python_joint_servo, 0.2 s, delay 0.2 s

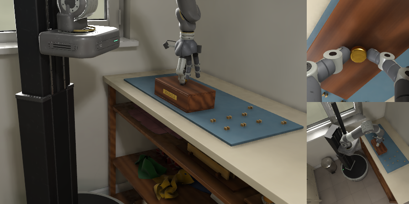R joints -7 41 38 122 -57 37 -15, 404 289 114, 1 2 -100, 9 100 2, 25, tips 0 -24 176, 30 100 175, 0 24 178, -30 98 175. Torso joints 886. Base. Camera 737 -1137 516, -30 90 -33, 94 33 4
arm.servo_j([-0.115, 0.707, 0.663, 2.132, -0.991, 0.645, -0.254])
arm.gripper.move(0.025)
arm.move_thumb(0.000, -0.024, 0.176)
arm.move_index(0.030, 0.100, 0.175)
arm.move_middle(0.000, 0.024, 0.178)
arm.move_ring(-0.030, 0.098, 0.175)
torso.move(0.886)
base.move(0.000, 0.000, 0.000)

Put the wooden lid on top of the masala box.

arm.servo_j([-0.054, 0.645, 0.731, 2.140, -0.933, 0.708, -0.337])
arm.gripper.move(0.056)
arm.move_thumb(0.000, -0.041, 0.176)
arm.move_index(0.030, 0.115, 0.165)
arm.move_middle(0.000, 0.039, 0.177)
arm.move_ring(-0.030, 0.116, 0.164)
